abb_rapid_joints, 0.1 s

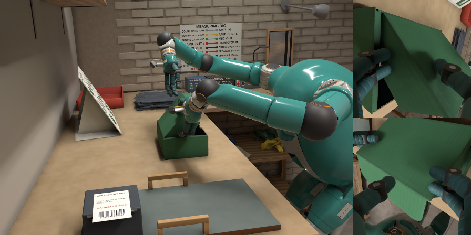R joints 116 65 -53 82 -56 87 -52, 556 -93 208, -6 63 -77, 20 -75 -63, 43, tips 0 -30 145, 12 30 146, -12 29 147. L joints 97 78 -53 103 -59 51 -39, 570 98 129, 22 -78 -59, 6 -59 80, 55, tips 0 37 146, 12 -36 146, -12 -35 146. Torso joints 348. Base. Camera 749 1202 455, -14 -95 -27, -99 16 -3
T_ROB_R: MoveAbsJ [116.2,65.3,-53.0,81.8,-56.0,86.8,-51.9], vmax, fine, tool0;
T_ROB_R: g_MoveTo 42.9;
T_ROB_R: Set_thumb [0.0,-30.4,145.5];
T_ROB_R: Set_index [11.5,29.7,146.5];
T_ROB_R: Set_middle [-11.5,29.5,146.8];
T_ROB_L: MoveAbsJ [97.4,77.9,-52.7,103.1,-59.3,51.2,-38.5], vmax, fine, tool0;
T_ROB_L: g_MoveTo 55.3;
T_ROB_L: Set_thumb [0.0,36.9,145.5];
T_ROB_L: Set_index [11.5,-35.7,146.4];
T_ROB_L: Set_middle [-11.5,-35.4,146.2];
Set_torso [347.6];
Set_base [0.0,0.0,0.0];

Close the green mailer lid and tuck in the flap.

T_ROB_R: MoveAbsJ [124.7,56.9,-57.5,75.0,-58.9,97.9,-69.2], vmax, fine, tool0;
T_ROB_R: g_MoveTo 43.4;
T_ROB_R: Set_thumb [0.0,-30.7,145.5];
T_ROB_R: Set_index [11.5,30.0,146.5];
T_ROB_R: Set_middle [-11.5,29.5,147.1];
T_ROB_L: MoveAbsJ [97.8,78.1,-52.5,103.2,-59.2,51.3,-38.3], vmax, fine, tool0;
T_ROB_L: g_MoveTo 53.7;
T_ROB_L: Set_thumb [0.0,35.3,145.4];
T_ROB_L: Set_index [11.5,-36.0,146.5];
T_ROB_L: Set_middle [-11.5,-34.4,147.2];
Set_torso [344.2];
Set_base [-0.1,-0.1,0.0];
